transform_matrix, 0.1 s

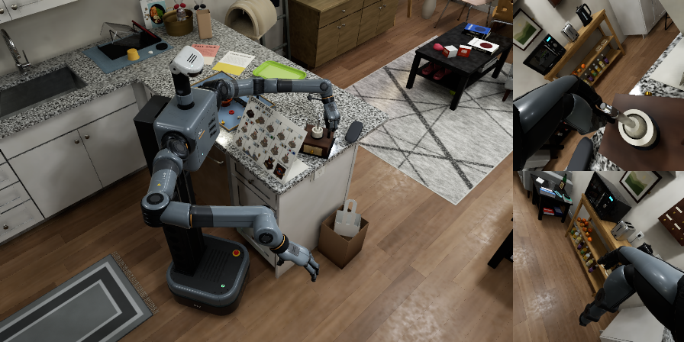R 628 -446 314, 0 0 -100, 100 7 0, 96, tips 16 -13 122, 29 106 123, 6 107 124, -18 107 121. L 577 508 144, 2 0 -100, -66 75 -1, 13, tips 16 -32 123, 25 -62 124, 6 -62 124, -14 -42 56. Base. Camera 739 -1152 1494, -23 66 -71, 95 30 -2
right matrix: -0.067 0.998 -0.002 0.628 0.998 0.067 0.001 -0.446 0.001 -0.002 -1.000 0.314; gripper: 0.096; thumb: 0.016 -0.013 0.122; index: 0.029 0.106 0.123; middle: 0.006 0.107 0.124; ring: -0.018 0.107 0.121
left matrix: -0.750 -0.661 0.020 0.577 -0.661 0.750 0.002 0.508 -0.016 -0.011 -1.000 0.144; gripper: 0.013; thumb: 0.016 -0.032 0.123; index: 0.025 -0.062 0.124; middle: 0.006 -0.062 0.124; ring: -0.014 -0.042 0.056
base: 0.000 0.000 0.000

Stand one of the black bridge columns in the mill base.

right matrix: -0.066 0.998 -0.001 0.627 0.998 0.066 0.002 -0.446 0.003 -0.001 -1.000 0.314; thumb: 0.017 -0.012 0.122; index: 0.029 0.107 0.123
left matrix: -0.750 -0.661 0.021 0.577 -0.661 0.750 0.003 0.508 -0.017 -0.012 -1.000 0.145; gripper: 0.026; thumb: 0.016 -0.027 0.123; index: 0.026 -0.067 0.124; middle: 0.006 -0.069 0.125; ring: -0.014 -0.041 0.062
